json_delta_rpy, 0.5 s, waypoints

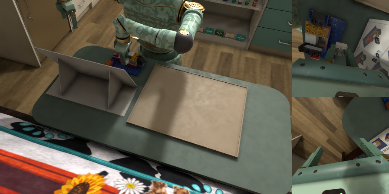R 455 -332 183, 0 0 -100, 35 94 0, 110. L 478 29 92, 0 2 -100, 98 21 1, 30. Base. Camera 1272 590 957, -56 -31 -77, -50 87 2

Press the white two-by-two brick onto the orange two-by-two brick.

{"right": {"position": {"x": 0.0, "y": -0.3, "z": -0.2}, "rotation": {"roll": 0.1, "pitch": 0.0, "yaw": 0.0}}, "left": {"position": {"x": -2.7, "y": -99.2, "z": -25.1}, "rotation": {"roll": -0.5, "pitch": -0.5, "yaw": -4.7}, "grip": 0.19}}
